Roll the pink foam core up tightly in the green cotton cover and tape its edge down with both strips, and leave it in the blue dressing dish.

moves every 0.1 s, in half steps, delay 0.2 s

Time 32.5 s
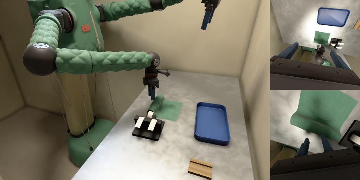C528 R516625470500600500519500402041e407542411 L574529460488598515453508412110e532504567

R510518499
R527508490
R547500483500498500500
R560500477e552502518
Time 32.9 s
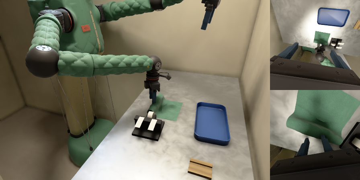C528 R517630469500600500519500402041e408544412 L574529460488598516453508412110e532504567

R569500473
R572498472500500500497
R572500472
R570500471
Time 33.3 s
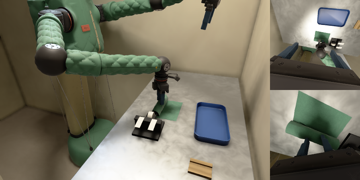C528 R529629464500600500520500402041e417544415 L574529460488598515453508412110e532504566

R561494475
R541478485
R514470496e518492508
R481476510e498494499
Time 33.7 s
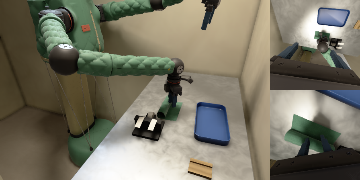C528 R544630457499600501520501402038e426545419 L574529460488598516453508412110e532504567

R456486521498500499503e482502492
R437492529e470506487
R434492531e470504487
R447492525e475504490
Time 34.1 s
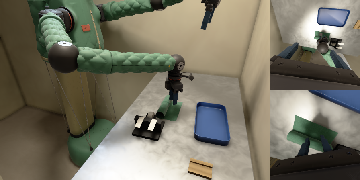C528 R542626458500600500520500402038e424543418 L574529460488598515453508412110e533504567

R466494519e490506497
R482496511
hold
R500496504
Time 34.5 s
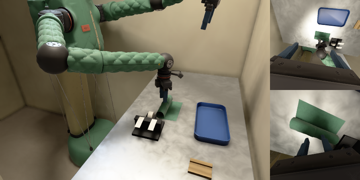C528 R530625463500600499520499402041e417542414 L574529460488598516453508412110e532504567

hold
R495500504500500500503
R490510506
R489518507
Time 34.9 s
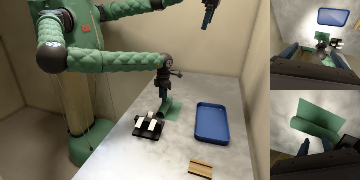C528 R530625464500600500520500402041e416542414 L574529460488598516453508412110e532504567

R493520505
R508518498
R536508486
R561500478
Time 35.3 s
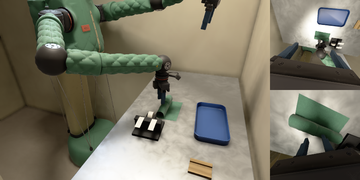C528 R528628464500600500520500402044e416544414 L574529460488598515453508412110e532504567

R578500469e568508530
R587498465e572510535
R591496462500500500497e578512540
R584498466e573514542
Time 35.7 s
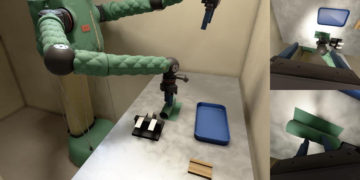C528 R540630459500600500520500402044e424545418 L574529460488598515453508412110e532504567

R570498471e565514540
R551490479e554512534
R532478488e539504525
R508472498
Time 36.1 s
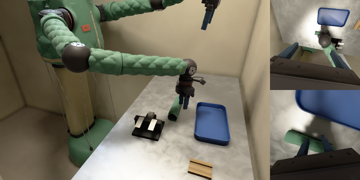C528 R557630451499600500520500402041e436545424 L574529460488598516453508412110e532504567

R470476515
R443484527498500499503
R435488529
R447492525e479500488
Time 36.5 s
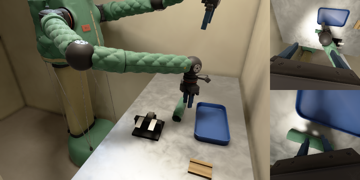C528 R559626451500600500520500402041e437544424 L574529460488598515453508412110e533504567

R470496515e497502498
hold
hold
hold
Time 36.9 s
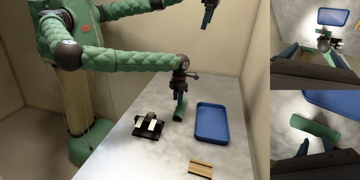C528 R548625455500600499520499402044e429542420 L574529460488598516453508412110e532504567

hold
hold
hold
R499506502500500500496
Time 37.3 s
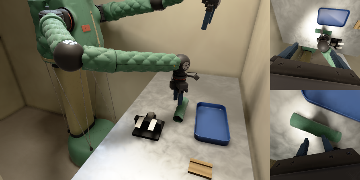C528 R549625455500600499520499402044e429542420 L575529460488598516453508412110e532504567

R499516502500498500500
R499522502
R502520501
R510510499
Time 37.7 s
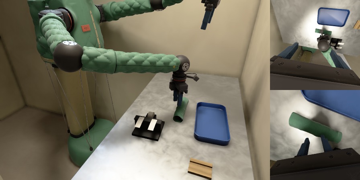C528 R548627455500600499521499402040e429543420 L574529460488598515453508412110e532504567

R523500492
R539500485
R553500480
R561500478e565510540
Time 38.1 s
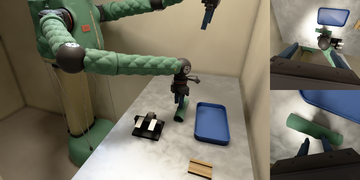C528 R551629454500600499521499402040e432545421 L574529460488598515453508412110e532504567

R558498480
R536486486
R512472495
R500462500
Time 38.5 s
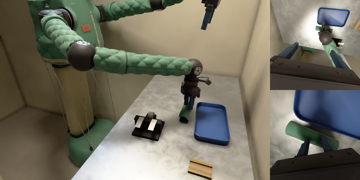C528 R563629449500600500521500402040e441545427 L574529460488598515453508412110e532504566

R498462503
R497464505
R498470503
R499482502
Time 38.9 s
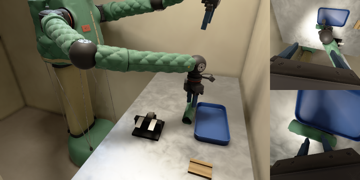C528 R565624448500600499521500402040e441543427 L574529460488598516453508412110e533504567

hold
hold
hold
hold
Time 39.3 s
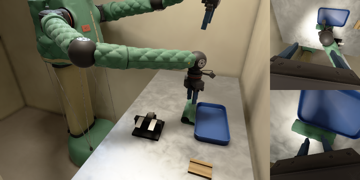C528 R565620448500600499521499402040e441541426 L574529460488598515453508412110e532504567

hold
R497498505500482500510
R495500504500462500500e515508511
R495502504500444500500
R495502504500432500500
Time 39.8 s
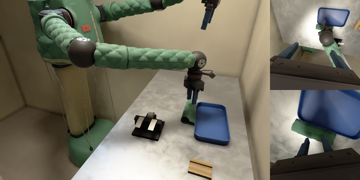C528 R565620448500600500526500403040e441542426 L574529460488598515453508412110e532504567

R494504506500428500500e515508511
R493504505500426500500
R494502506500430500500
R494506506500442500500
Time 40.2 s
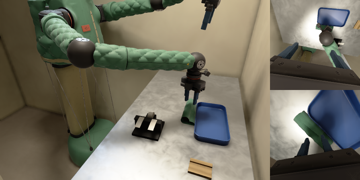C528 R564622448500600500567500425040e440541426 L574529460488598516453508412110e532504567

R497518505500464500500
R495528504
R498522503
hold
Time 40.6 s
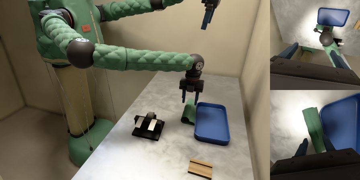C528 R563624449500600500591500459050e440542426 L574529460488598515453508412110e532504567

hold
hold
hold
R498504503
R498510503
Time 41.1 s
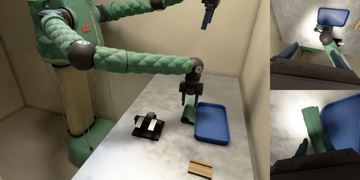C528 R563627449500600500591500459050e440544426 L574529460488598515453508412110e533504567

R498514503e517514514
R499512502
R499506502
hold
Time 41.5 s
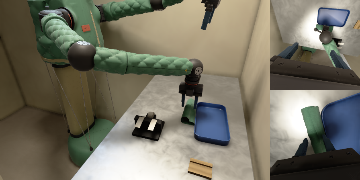C528 R563630449500600500591500459050e440545427 L574529460488598516453508412110e532504567

hold
R498496503498500499497
hold
hold
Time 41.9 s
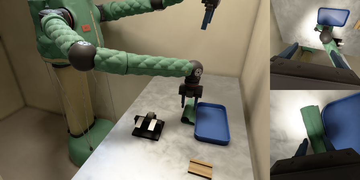C528 R563631449500600500591500459050e440545427 L574529460488598515453508412110e533504567

R499496502500500500497
hold
R499496502500500500497
hold
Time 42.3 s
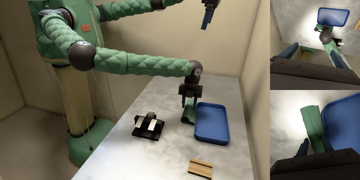C528 R563631449500600499591499459044e440545427 L574529460488598515453508412110e533504567

R498496503500500500497
hold
R500496504500500500497
hold
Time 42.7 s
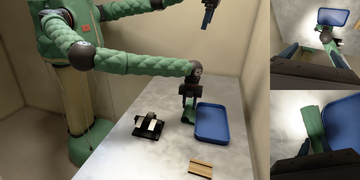C528 R563631449500600500591500459038e440545427 L574529460488598516453508412110e533504567

R499496502500500500497
hold
R499496502500500500497
hold
